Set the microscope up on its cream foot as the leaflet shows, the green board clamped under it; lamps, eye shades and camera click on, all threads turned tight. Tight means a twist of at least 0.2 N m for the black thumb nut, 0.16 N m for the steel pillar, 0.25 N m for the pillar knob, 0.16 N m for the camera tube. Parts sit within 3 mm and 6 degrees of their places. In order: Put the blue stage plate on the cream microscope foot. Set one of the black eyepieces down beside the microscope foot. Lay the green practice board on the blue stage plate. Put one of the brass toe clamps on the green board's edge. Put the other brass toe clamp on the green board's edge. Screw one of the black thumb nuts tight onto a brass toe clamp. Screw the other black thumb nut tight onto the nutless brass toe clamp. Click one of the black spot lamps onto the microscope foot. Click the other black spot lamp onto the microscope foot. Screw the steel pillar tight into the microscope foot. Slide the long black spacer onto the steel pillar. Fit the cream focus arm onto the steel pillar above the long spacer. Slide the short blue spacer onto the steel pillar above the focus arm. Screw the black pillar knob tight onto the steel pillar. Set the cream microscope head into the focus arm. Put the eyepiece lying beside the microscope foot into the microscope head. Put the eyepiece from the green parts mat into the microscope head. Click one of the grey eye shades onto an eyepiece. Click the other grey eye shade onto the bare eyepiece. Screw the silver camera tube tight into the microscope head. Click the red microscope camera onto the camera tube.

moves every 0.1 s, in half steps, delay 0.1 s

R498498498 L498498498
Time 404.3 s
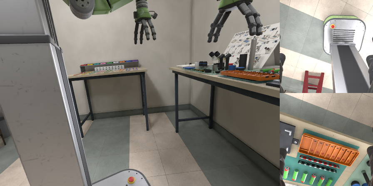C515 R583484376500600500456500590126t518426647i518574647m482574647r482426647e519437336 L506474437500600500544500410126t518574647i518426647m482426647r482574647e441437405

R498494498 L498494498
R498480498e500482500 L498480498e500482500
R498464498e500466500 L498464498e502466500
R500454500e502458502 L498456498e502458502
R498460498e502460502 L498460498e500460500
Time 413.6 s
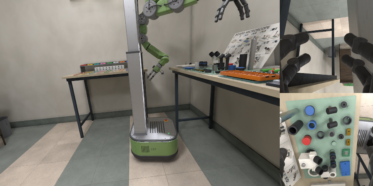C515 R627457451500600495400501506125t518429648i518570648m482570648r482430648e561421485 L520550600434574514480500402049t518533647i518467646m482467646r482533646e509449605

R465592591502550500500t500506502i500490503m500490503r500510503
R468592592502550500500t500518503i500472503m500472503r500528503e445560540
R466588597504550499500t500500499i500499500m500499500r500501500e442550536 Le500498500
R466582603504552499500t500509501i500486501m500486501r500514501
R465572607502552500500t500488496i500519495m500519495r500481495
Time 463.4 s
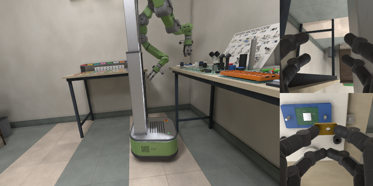C515 R622498598500600501493499600019t518483646i518518647m482506643r482494643e570440540 L520550601434574514480500402049t518533647i518467646m482467646r482533646e509449605

R498526498
R496520501
hold
hold
hold
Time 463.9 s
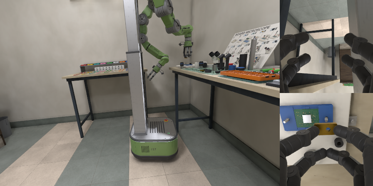C515 R622502598500600501493499600019t518483646i518518647m482506643r482494643e570440540 L520550600434574514480500402049t518533647i518467646m482467646r482533646e509449605

R499500496
hold
R499508496
R500524498
R499538496500500498500
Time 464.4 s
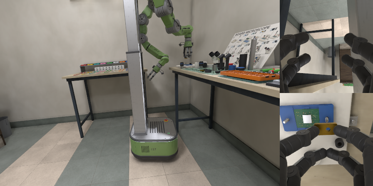C515 R622505598499600502493498600019t518483646i518518647m482506643r482494643e570440540 L520550600434574514480500402049t518533647i518467646m482467646r482533646e509449605

R499542496
R499538496
R499532496
R500526498
R498524498
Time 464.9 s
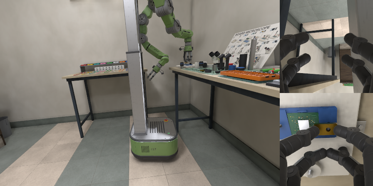C515 R622514597500600501493499600019t518483646i518518647m482506643r482494643e571440540 L520550600434574514480500402049t518533647i518467646m482467646r482533646e509449605

R498518498
hold
R500500498
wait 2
Rt500510496i500484493m500496498r500504498
Rt500505498i500491496m500503501r500497501
Rt500497500i500501499m500513503r500487503
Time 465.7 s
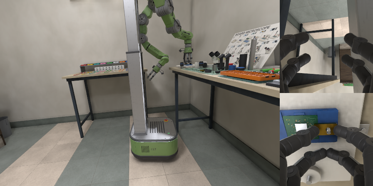C515 R622517597500600501493499600019t518483646i518518647m482507643r482493643e571440540 L520550600434574514480500402049t518533647i518467646m482467646r482533646e509449605

Rt500494500i500505500m500516504r500484504
Rt500493500i500505500
hold
Rt500499500r500497500
hold
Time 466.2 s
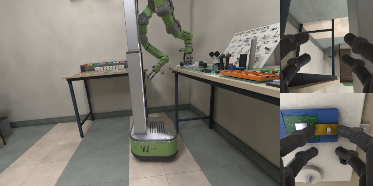C515 R622517597500600501493499600031t518476646i518523647m482522647r482478647e571440540 L520550600434574514480500402049t518533647i518467646m482467646r482533646e509449605

R498492498
R498478498
R498466498
R498466498
R500472498
R498486498
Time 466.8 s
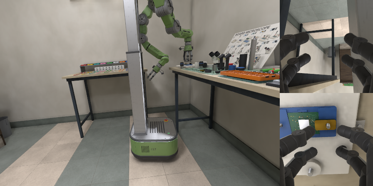C515 R622511597501600502493498600030t518477646i518523647m482522647r482477646e570441539 L520550600434574514480500402049t518533647i518467646m482467646r482533646e509449605

hold
hold
hold
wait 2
R497498496
hold
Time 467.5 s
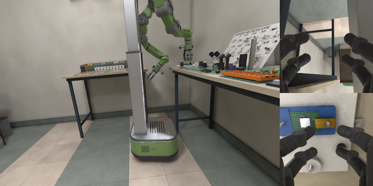C515 R622510597500600501493499600030t518477646i518523647m482522647r482477646e570441539 L520550600434574514480500402049t518533647i518467646m482467646r482533646e509449605

hold
hold
B497498500
B488491500
B477483500
R491494494500500498500 B471479500
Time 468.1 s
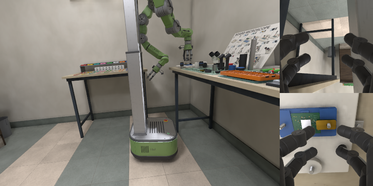C515 R621510597500600501493499600030t518477646i518523647m482522647r482477646e568441538 L519550600434574513480500402049t518533647i518467646m482467646r482533646e507449604

B476482500
B487490500
hold
hold
hold
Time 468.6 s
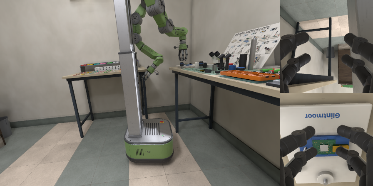C515 R607508588502600502493499600030t518477646i518523647m482522647r482477646e557441532 L506550592435575514480501402049t518533647i518467646m482467646r482533646e496449598

hold
hold
hold
hold
hold
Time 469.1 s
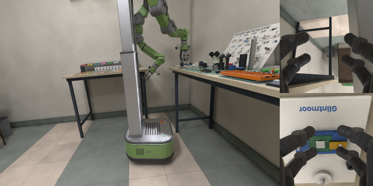C515 R610510590501600501493499600030t518477646i518523647m482522647r482477646e558441532 L508550593434574514480500402049t518533647i518467646m482467646r482533646e497449599

R504502501
R504502499500498500500t500499500i500501500m500502500r500499500 L502500502
R497494476500482500500
R491482447500462500500m500501500
R488476413500438500500
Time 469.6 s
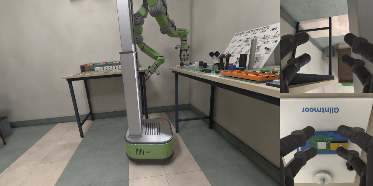C515 R610509589501600501488499599032t518476646i518524647m482524647r482477646e557442531 L508550593434574513480500402049t518533647i518467646m482467646r482533646e496449598

R487476386500418498500
R486486372500410500500
R486494370498406500500
R488498370498404500500
R488500370498404500500
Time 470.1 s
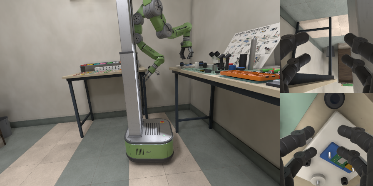C515 R607504560501600503425499566032t518476646i518524647m482524647r482476646e546453511 L508550593434574514480500402049t518533647i518467646m482467646r482533646e496449598

R488500370500406500500
R486500368500406500500
R485500366498404498500
R487502366498404498500
R488502368500404500500
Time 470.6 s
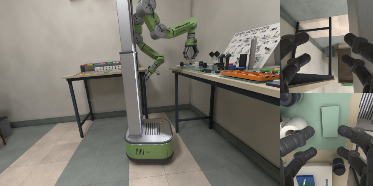C515 R603504525500600504401500484032t518476646i518524647m482524647r482476646e533455496 L508550593434574514480500402049t518533647i518467646m482467646r482533646e496449598

R488504370500404500500
R486516370498404498500
R487528374498404498500
R486538380498406500500
R485544387498410500500
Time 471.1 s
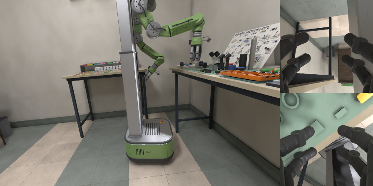C515 R600508491498600504450502414032t518476646i518524647m482524647r482476646e525453491 L508550593435574514480500402049t518533647i518467646m482467646r482533646e496449598

R487542407498426500500
R492532432498446500500
R496518462498468500500 L500500500
R497506486
hold
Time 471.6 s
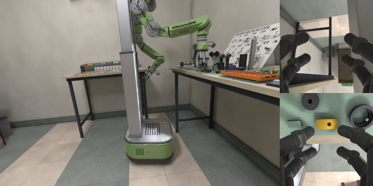C515 R597517469495600502506502400032t518476646i518524647m482524647r482476646e526453489 L508550593435574514480500402049t518533647i518467646m482467646r482533646e496449598

hold
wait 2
R500500500
hold
hold
R500510502499500494500
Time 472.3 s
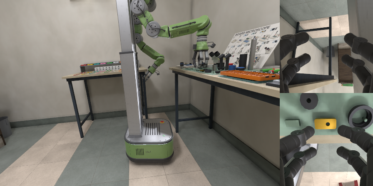C515 R597517469496600501507501400032t518476646i518524647m482524647r482476646e526453489 L508550593435574514480500402049t518533647i518467646m482467646r482533646e496449598

R500518502498500490500
R498520502498500492500
R498518502
R500512500
R500504500
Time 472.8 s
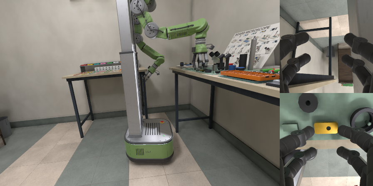C515 R597521470500600500507500400032t518476646i518524647m482524647r482476646e523454490 L508550593435574514480500402049t518533647i518467646m482467646r482533646e496449598

hold
hold
Rt500502500i500497500m500497500r500503500
Rt500508500i500492500m500491500r500508500
Rt500511500i500488500m500488500r500512500
Ri500492500m500495500r500508500
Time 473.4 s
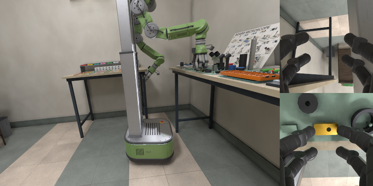C515 R597521470500600500507500400027t518478646i518522647m482521647r482479647e523454490 L508550593435574514480500402049t518533647i518467646m482467646r482533646e496449598

Rt500503499i500493498m500493498r500506498
Rt500507496i500487494m500490495r500509495
Rt500511495i500482492m500485493r500513494
R500492500
R500484500t500511496m500494498r500506498
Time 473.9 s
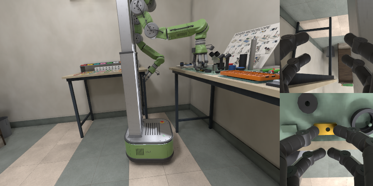C515 R597521470501600500507500400019t518483646i518518647m482507643r482493643e523454490 L508550593435574514480500402049t518533647i518467646m482467646r482533646e496449598

R500478500m500495498
R498480500
R500486500
hold
hold
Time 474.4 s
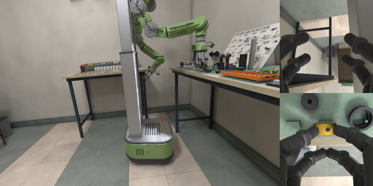C515 R597517470500600500507500400019t518482647i518518647m482506643r482494643e523453490 L508550593435574514480500402049t518533647i518467646m482467646r482533646e496449598

hold
R500494533
R502486571
R504480601
R506476619
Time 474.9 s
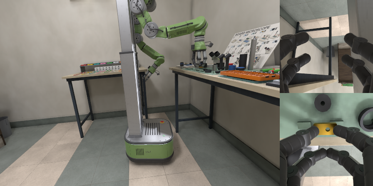C515 R598516477500600500507500400019t518482647i518518647m482506643r482494643e522453491 L508550593434574514480500402049t518533647i518467646m482467646r482533646e496449598

R504476630
R504476632
R506476631
R506476631
R507474633
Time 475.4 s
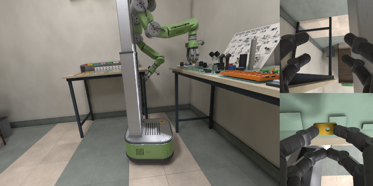C515 R599509510501600499507499400019t518482647i518518647m482506643r482494643e525452492 L508550593435574514480500402049t518533647i518467646m482467646r482533646e496449598

R507474633
R506474631
R506474631
R506474631504500499500
R505476626
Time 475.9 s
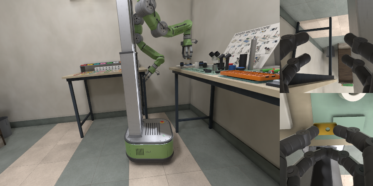C515 R601503546500600499507499400019t518482647i518518647m482506643r482494643e538450503 L508550593435574514480500402049t518533647i518467646m482467646r482533646e496449598

R505478607
R504482581
R501488545
hold
hold
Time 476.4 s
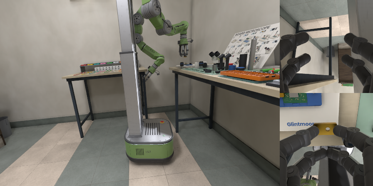C515 R602498571501600500507500400019t518482647i518518647m482506643r482494643e547445517 L508550593435574514480500402049t518533647i518467646m482467646r482533646e496449598

hold
hold
hold
Rt500506498i500490497m500502501r500498501 B503502500
Rt500505498i500492497m500503501r500496501 B513509500
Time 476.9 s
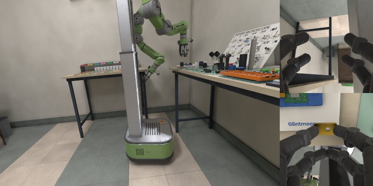C515 R602498571501600500507500400019t518482647i518518647m482506643r482494643e548445517 L508550593435574514480500402049t518533647i518467646m482467646r482533646e497449598

Rr500497501 B524517500
B529521500
Rt500505498 B524517500
B512509500
hold
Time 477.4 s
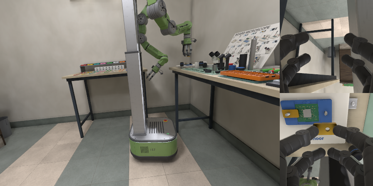C515 R615499578500600500507500400019t518482647i518517647m482509644r482491644e559445524 L520550600434574514480500402049t518533647i518467646m482467646r482533646e508449605

hold
hold
hold
hold
hold
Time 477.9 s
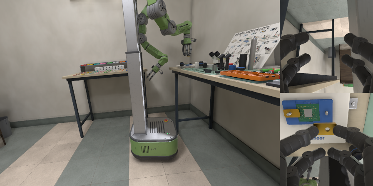C515 R612497577501600501507501400019t518482647i518517647m482509644r482491644e559445524 L518550600435575514480501402049t518533647i518467646m482467646r482533646e508449605

hold
hold
hold
R493512495
R497526496
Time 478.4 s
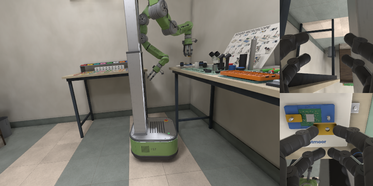C515 R615498578500600500507500400019t518482647i518517647m482509644r482491644e559445524 L520550600434574514480500402049t518533647i518467646m482467646r482533646e509449605

R502522498
hold
R500500500
hold
R498498498
